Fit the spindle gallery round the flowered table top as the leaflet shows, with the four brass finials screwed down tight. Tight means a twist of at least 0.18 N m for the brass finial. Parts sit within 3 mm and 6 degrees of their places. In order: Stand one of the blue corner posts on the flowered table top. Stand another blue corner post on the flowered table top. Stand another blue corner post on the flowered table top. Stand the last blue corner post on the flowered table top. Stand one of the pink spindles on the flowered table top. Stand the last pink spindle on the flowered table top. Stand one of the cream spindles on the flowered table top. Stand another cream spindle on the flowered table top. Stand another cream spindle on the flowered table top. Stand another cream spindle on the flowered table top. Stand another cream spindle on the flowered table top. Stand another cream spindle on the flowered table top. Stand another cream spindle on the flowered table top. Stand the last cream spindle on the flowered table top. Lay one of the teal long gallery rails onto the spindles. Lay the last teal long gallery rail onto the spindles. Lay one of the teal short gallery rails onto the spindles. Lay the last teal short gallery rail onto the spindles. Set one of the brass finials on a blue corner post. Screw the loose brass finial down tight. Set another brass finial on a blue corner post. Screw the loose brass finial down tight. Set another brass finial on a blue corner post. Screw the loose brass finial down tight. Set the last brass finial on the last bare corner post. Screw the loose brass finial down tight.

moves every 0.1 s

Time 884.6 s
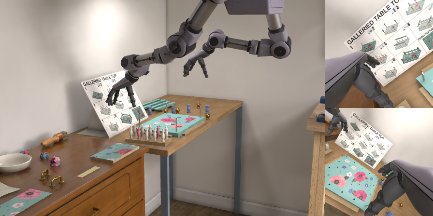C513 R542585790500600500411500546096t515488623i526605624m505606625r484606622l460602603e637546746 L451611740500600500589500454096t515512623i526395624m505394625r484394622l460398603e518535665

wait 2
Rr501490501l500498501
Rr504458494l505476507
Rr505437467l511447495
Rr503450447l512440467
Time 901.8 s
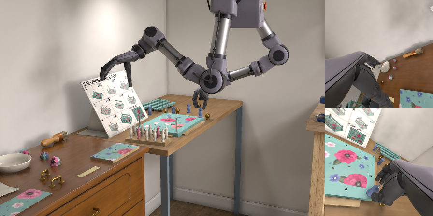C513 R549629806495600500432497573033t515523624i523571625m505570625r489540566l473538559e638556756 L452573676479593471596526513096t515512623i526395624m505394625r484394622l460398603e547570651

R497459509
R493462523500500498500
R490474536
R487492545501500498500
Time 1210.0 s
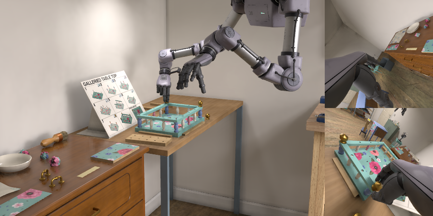C513 R504625830498600501493501400028t515526624i522568625m505568625r489540566l473537560e575547835 L526573633496593464577526559096t515512623i526395624m505394625r484394622l460398603e621570659

R500498499500446498500
R500498499500455498500
R500498498500469498500
R500499499500483498500
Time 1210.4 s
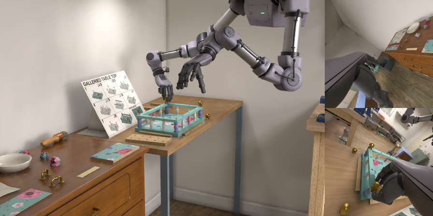C513 R504625830499600499555500417028t515526624i522568625m505568625r489540566l473537560e556547821 L526573633496593464577526559096t515512623i526395624m505394625r484394622l460398603e622570659

hold
hold
hold
Rt500501500i500498500m500498500
R500500501501501500500t500505500i499495500m500495500
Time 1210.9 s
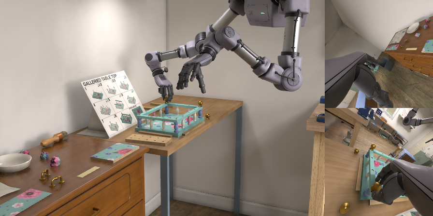C513 R504625830500600499557499418027t515526624i522568625m505568625r489540566l473537560e554546819 L526573633496593465577526559096t515512623i526395624m505394625r484394622l460398603e621570659

Ri499495500m500495500
R501500500500501500500t500504500i499494500m500495500
R500500500500501500500t500501500i500498500m500499500
R500500500500501500500t500506498i500496498m500497498l500500499
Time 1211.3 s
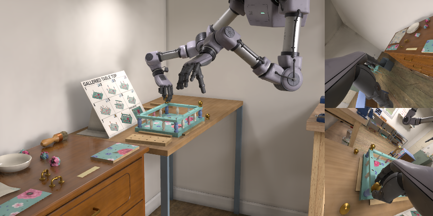C513 R504625830500600500556500417021t515528625i522564626m505563626r489540566l473537560e555547819 L526573633496593465577526559096t515512623i526395624m505394625r484394622l460398603e621570659

R500500500500501500500t501512497i500494498m500495498r500500497l500500497
R500500500500502500500t501515495i499492497m500494497
R500500500500507500500t502514496r500500497l500500497
R500500500500515500500t502514496m500493498r500500497l500500498
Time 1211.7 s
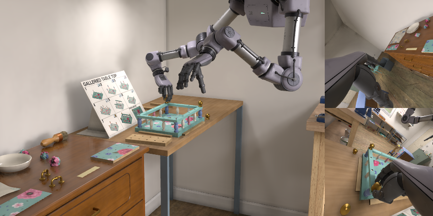C513 R504625830500600500552500415019t515530624i522564625m505563625r489540563l473537557e556547820 L526573633496593465577526559096t515512623i526395624m505394625r484394622l460398603e621570659

R500500500500532500500l500500498
R500500501500547500500r500500497l500500498
R500500500500556501500
R500500500500559501500r500501497l500501498
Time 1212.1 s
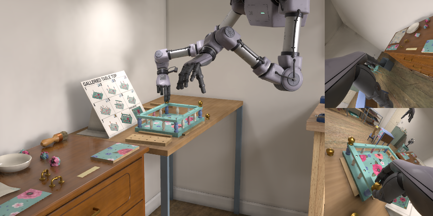C513 R504625830501600501498501400018t515530624i522564625m505563625r489540559l473537554e572547833 L526573633496594465577526559096t515512623i526395624m505394625r484394622l460398603e621570659

R500500500499559501500
R500500500499557501500
R500500500500553501500r500501498l500501498
R500500500500548502500
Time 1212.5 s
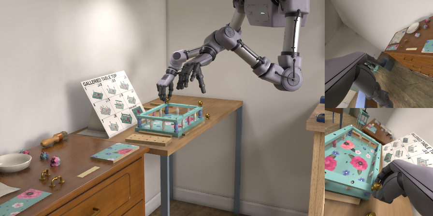C513 R504625829502600501427502432018t515530624i522564625m505563625r488542557l473539552e593544844 L526573633496594465577526559096t515512623i526395624m505394625r484394622l460398603e621570659

R499500500500545502500
R499500499500544502500
R499500499500544501500
R499500499501549501500
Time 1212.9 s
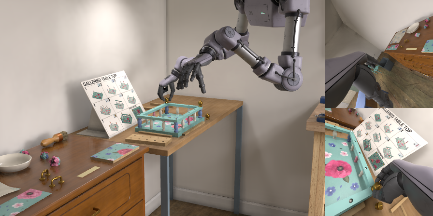C513 R504625829501600499402501480019t515530624i522564625m505563625r488542556l472539551e605551837 L526573633496593465577526559096t515512623i526395624m505394625r484394622l460398603e621570659

R498500500501554501500
R498500500501557501500
R498500500501558500500
R498500500502558500500
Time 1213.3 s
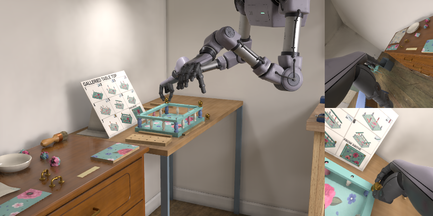C513 R504625829500600498415501552019t515530624i522563625m505562625r488542556l472539551e604562820 L526573633496593465577526559096t515512623i526395624m505394625r484394622l460398603e622570659

R498500501502559499500
R498500501501559499500
R498500501501558499500
R499500501501558499500
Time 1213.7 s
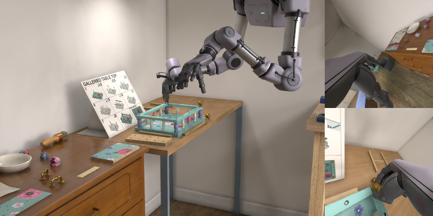C513 R504625829499600499480501598019t514529624i522563625m505562625r488542556l472539551e588567804 L526573633496593464577526559096t515512623i526395624m505394625r484394622l460398603e622570659

R499499501501558499500
R499499501501558499500t504515496i500495499m500494497r500501500l500501500
R499499501501557499500
R499499501501545498500
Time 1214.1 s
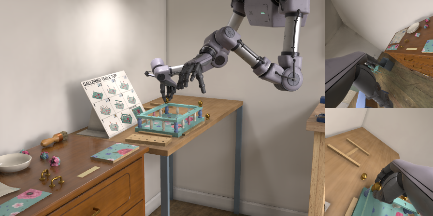C513 R504625830499600500556501583019t514529624i522563625m505562625r488543555l472540551e567562799 L526573633496593464577526559096t515512623i526395624m505394625r484394622l460398603e622570659

R499499501500532498500
R500499501500517499500
hold
hold
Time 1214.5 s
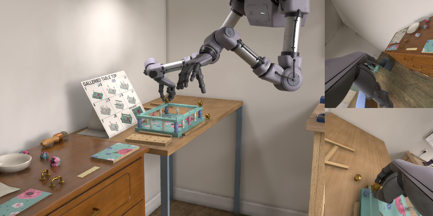C513 R504625830500600500584500554019t514530624i522563625m505563625r488543556l472540551e560558799 L526573633496593465577526559096t515512623i526395624m505394625r484394622l460398603e621570659

Rt504513497m500494498
R499499501500499500500t502505499i500498499m500498499
Rt499500500i500501500m500501500
R499500501500498500500t500499500
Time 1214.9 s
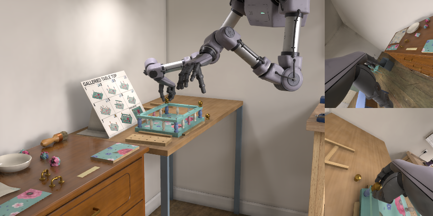C513 R504625830500600500584500555021t514529624i522565625m505564625r488543556l472540551e560558799 L526573633496593465577526559096t515512623i526395624m505394625r484394622l460398603e621570659

R499500501500497499500i500501500m500501500
R500500500500494499500t501499500i500501500
R500499500500485500500t500498500i500503500m500502500
R500500500500475500500t500497500m500503500
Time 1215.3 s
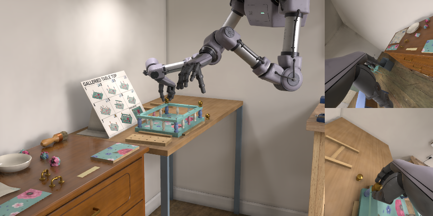C513 R503625830500600500578500563024t514527624i522566625m505566625r488543556l472540551e562560798 L526573633496593465577526559096t515512623i526395624m505394625r484394622l460398603e621570659

R500501500500462500500t500498500m500503499
R500501499500452500500i500501500m500502500r500499503l500499502
R501501499500446500500r500497506l501498505
R501500499500445500500t501500500r500497507l501498506
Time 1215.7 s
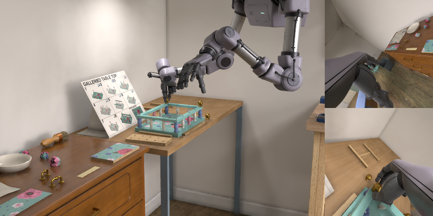C513 R503625830501600500517500599028t514525624i522568625m505569625r488541560l473538554e578566800 L526573633496593465577526559096t515512623i526395624m505394625r484394622l460398603e621570659

R500500500500446501500r500499506l500499505
R501500500500445501500r500500504l500500503
R501500500500446501500r500500503l500500502
R501500500499446501500
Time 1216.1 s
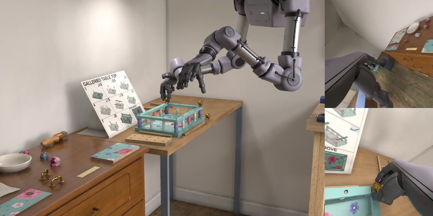C513 R503625829501600501443500582028t515525624i522568625m505569625r489540565l473538559e597566809 L526573633496593465577526559096t515512623i526395624m505394625r484394622l460398603e621570659

R500500500499445501500
R501500500499445501500
R500499500499444500500
R500499500499445500500
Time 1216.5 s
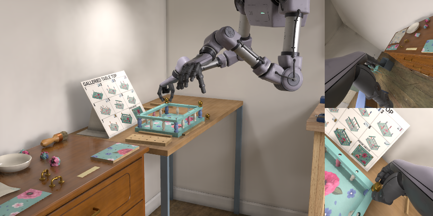C513 R504625829501600501402501519028t515525624i522568625m505569625r489540566l473538559e606558827 L526573633496594465577526559096t515512623i526395624m505394625r484394622l460398603e621570659

R500499500498451501500
R501499501498454501500
R501500502499456500500
R499499501499456499500
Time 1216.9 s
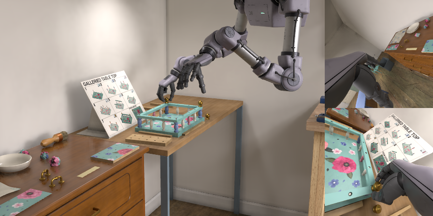C513 R504625830500600501410501455028t515525624i522568625m505569625r489540566l473538559e602547841 L526573633496593465577526559096t515512623i526395624m505394625r484394622l460398603e621570659

R499499500499456499500
R499498500499452499500
R500498501498448499500
R499498500498446499500
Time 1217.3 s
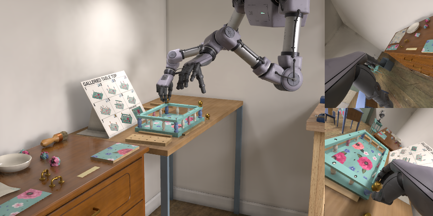C513 R504625830500600501459501409028t515525624i522568625m505569625r489540566l473538559e587545842 L526573633496593465577526559096t515512623i526395624m505394625r484394622l460398603e621570659

R499498499498446499500
R500499499499444499500
R500499499500444499500
R500499499500445499500
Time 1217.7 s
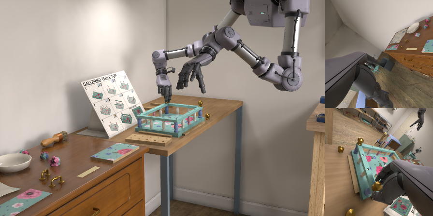C513 R504625830498600500535501406028t515525624i522568625m505569625r489540566l473538559e565548828 L526573633496593464577526559096t515512623i526395624m505394625r484394622l460398603e621570659

R500499499500447498500
R499498498501457498500
R499498498501468498500
R501499499501483498500
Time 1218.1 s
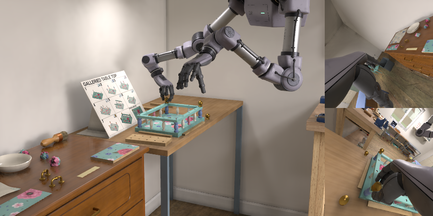C513 R504625830499600499576500435028t515525624i522568625m505569625r489540566l473538559e549546814 L526573633496593464577526559096t515512623i526395624m505394625r484394622l460398603e621570659

hold
hold
hold
R500500500t500504500i500497500m500496500
R500500500500501500500t500505500i500495500m500495500
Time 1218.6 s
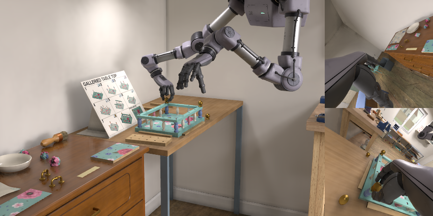C513 R504625830500600500580500440027t515526624i522568625m505568625r489540566l473538559e548545812 L526573633496593465577526559096t515512623i526395624m505394625r484394622l460398603e621570659

Rt500505500m500495500
R500500500500501500500t500499500m500495500
R500500500500501500500t501508498i500496499m500496498
R500500501500502500500t502525491i499488496m500489495r500500498l500500498
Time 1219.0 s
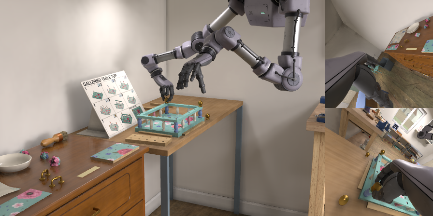C513 R504625830500600500579500439022t515528625i522565626m505564626r489540566l473538559e548545812 L526573633496593465577526559096t515512623i526395624m505394625r484394622l460398603e621570659

Rt504537483i499482493m500484491r500500497
R500500500500502500500t504535484m500484492l500500497
R500500500500507500500t505535484i498482493m500482492r500500497
R500500500500515500500t505536483i498481493r500500497l500500498
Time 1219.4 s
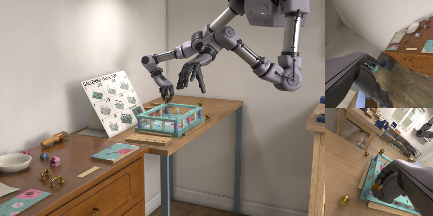C513 R504625830500600500576500435018t515531624i522563625m505563625r489540563l473538556e549545813 L526573633496593465577526559096t515512623i526395624m505394625r484394622l460398603e621570659

R500500500500529500500m500482491l500500498
R500500500500543500500t506538481i498480492m500480490r500500497l500500498
R500500500500551501500t507539480i498479492l500501498
R500500499500553501500r500501497l500501498
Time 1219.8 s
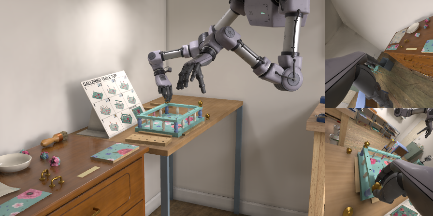C513 R504625830501600500541500409017t513531624i522563625m505564625r489540559l473538554e562548825 L526573633496594465577526559096t515512623i526395624m505394625r484394622l460398603e621570659

R499500499500554501500l500501498
R499500499499554501500
R499500500499554501500t508539480r500501499l500501499
R499500500500553501500
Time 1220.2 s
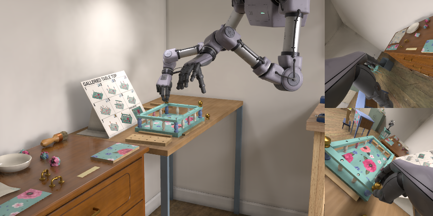C513 R504625830501600501467501406017t513531624i522563625m505563625r488541557l473539552e584545841 L526573633496594465577525559096t515512623i526395624m505394625r484394622l460398603e621570659

R498500500500549501500
R498500500500546502500
R498500500500542502500
R499500500501535501500
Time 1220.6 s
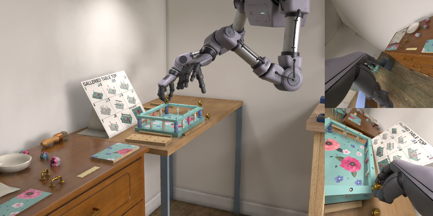C513 R504625829501600499412501453017t514531624i522563625m505563625r488542556l472540551e599545843 L526573633496593465577526559096t515512623i526395624m505394625r484394622l460398603e621570659

R498500500501528501500
R498500500501522501500
R498500501501518501500
R498500501501517501500
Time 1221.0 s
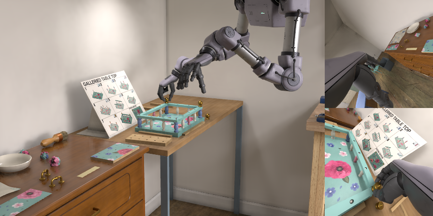C513 R504625829500600500401500485017t513531624i522563625m505563625r488542556l472540551e605550837 L526573633496593465577526559096t515512623i526395624m505394625r484394622l460398603e621570659

R498500501500517500500
R498500501500517500500t509540479r500501499l500501499
R498500501501517500500
R499500501501517500500
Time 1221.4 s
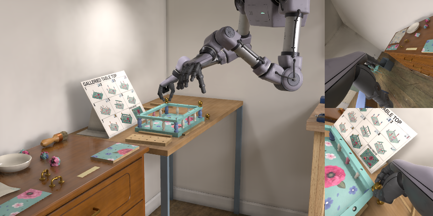C513 R504625829500600499400500506017t514531624i522563625m505563625r488543556l472540551e606554832 L526573633496593465577526559096t515512623i526395624m505394625r484394622l460398603e621570659

R499500501501517500500
R499500501501517500500
R499500501500517500500
R498500501500517500500
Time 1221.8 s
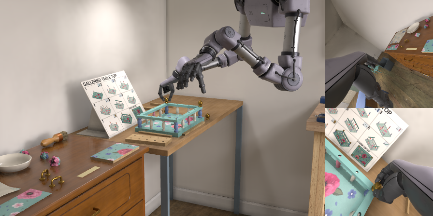C513 R504625829500600499405500532017t514531624i522563625m505563625r488543555l472541550e607558827 L526573633496593465577526559096t515512623i526395624m505394625r484394622l460398603e621570659

R499500501501517500500
R499500501501516500500
R499500501500517500500
R499500501500517500500
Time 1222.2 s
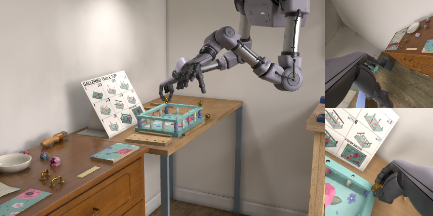C513 R504625829499600499415500553017t514531624i522563625m505563625r488543555l472541550e606561821 L526573633496593465577526559096t515512623i526395624m505394625r484394622l460398603e621570659

R499500501501517499500
R499500501501517499500
R499500501500517500500t510540479
R499500501500517500500
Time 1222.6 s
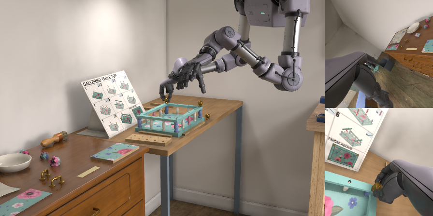C513 R504625829499600500430500572017t514531624i522563625m505563625r488543555l472541550e602564816 L526573633496593465577526559096t515512623i526395624m505394625r484394622l460398603e621570659

R499500502500517500500
R499500501500517499500
R499500501500516499500
R499500501501517500500
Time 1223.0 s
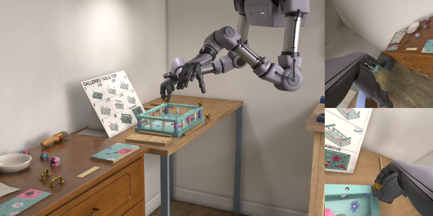C513 R504625829500600499449500586017t514531624i522563625m505563625r488543555l472541550e598566811 L526573633496593465577526559096t515512623i526395624m505394625r484394622l460398603e622570659

R499500501501517500500
R499500501500517500500
R499500501500517499500
R500500502500517499500
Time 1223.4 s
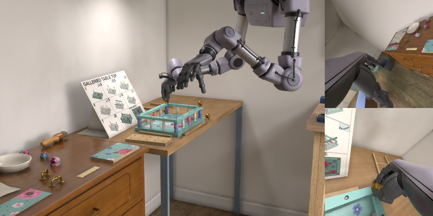C513 R503625829499600500470500596017t513531624i522562625m505563625r488543555l472541550e593567806 L526573633496593465577526559096t515512623i526395624m505394625r484394622l460398603e622570659

R500500502500517499500
R501500502500517500500t514540479
R501500501501515500500
R501500501501511499500
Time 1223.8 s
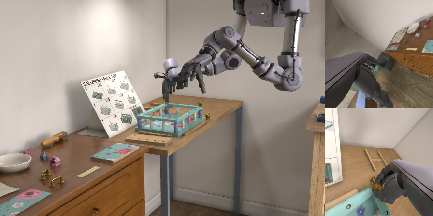C513 R503625829499600500492500600016t509531623i522561625m505563625r488543555l472541550e588567803 L526573633496593465577526559096t515512623i526395624m505394625r484394622l460398603e621570659

R501500501500498500500t517541478
hold
hold
Rt518541478m500480490
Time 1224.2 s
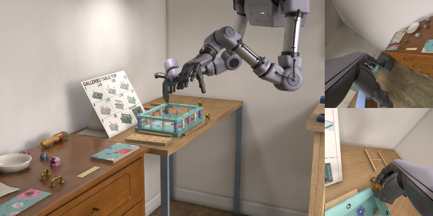C513 R503625829499600500489500599016t510531624i522561625m505563625r488543555l472541550e589567803 L526573633496593465577526559096t515512623i526395624m505394625r484394622l460398603e621570659

hold
Rt514530487i499487495m500485493
R499500500500500500500t504509498i500496499m500496499
Rt499500500i500501500m500501500
R500500500500501500500t499500500
